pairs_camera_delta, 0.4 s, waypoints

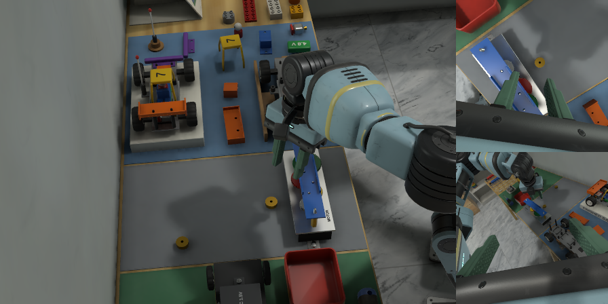R 275 -426 1318, -31 94 -16, -89 -23 39, 110. L 114 25 1279, -11 77 63, -75 -48 46, 40. Base. Camera 1887, -5 -65 -75

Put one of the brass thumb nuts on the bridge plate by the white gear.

R: position x=+0 y=+0 z=+0 | L: position x=-23 y=+27 z=+24 rotation rx=+8.9 ry=+32.7 rz=+18.4
